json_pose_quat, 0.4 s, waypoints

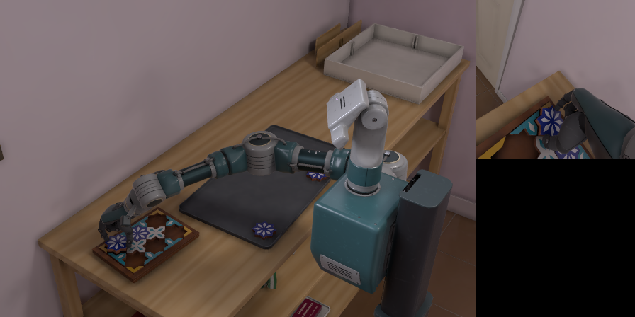R 655 230 888, 3 0 -100, 95 30 3, 35, tips 16 12 124, 15 78 125, 6 45 63, -10 43 56, -22 42 50. Base. Camera -396 1088 2091, 48 -66 -58, -81 -59 0
{"arm": {"position": [0.655, 0.230, 0.888], "rotation": [0.011, 0.593, 0.805, 0.008], "gripper": 0.035, "thumb": [0.016, 0.012, 0.124], "index": [0.015, 0.078, 0.125], "middle": [0.006, 0.045, 0.063], "ring": [-0.010, 0.043, 0.056], "little": [-0.022, 0.042, 0.050]}, "base": [0.000, 0.000, 0.000]}

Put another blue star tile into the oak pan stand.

{"arm": {"position": [0.657, 0.231, 0.884], "rotation": [0.008, 0.589, 0.808, 0.012], "gripper": 0.020, "thumb": [0.017, 0.024, 0.123], "index": [0.016, 0.067, 0.124], "ring": [-0.011, 0.042, 0.056]}}
